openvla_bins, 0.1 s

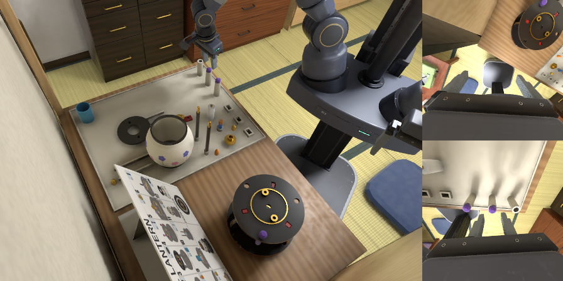R -5 -291 1120, 9 46 88, -66 -64 40, 37. L 409 48 642, -7 58 81, -83 -48 28, 110. Base. Camera 861, 7 -58 -81

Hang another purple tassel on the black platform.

128 131 133 128 128 128 87 128 128 128 128 128 128 255 128 128 128
